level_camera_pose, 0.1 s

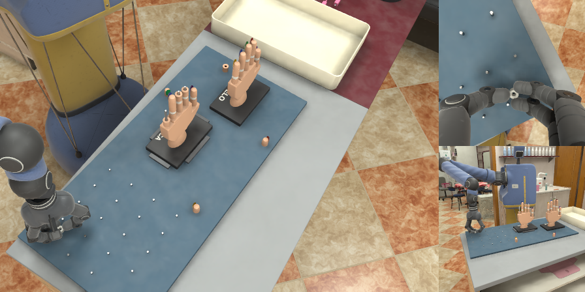R -323 1074 396, 0 100 -1, -92 -1 -38, 2, tips 0 -14 159, 15 12 160, -15 10 160. Camera 1101, 5 85 52, 100 -6 0
R419768349500600499408499462002t500500500i500500500m500500500

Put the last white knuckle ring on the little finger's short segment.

R424761353500600499406499466000t500502499i500498499m500498500
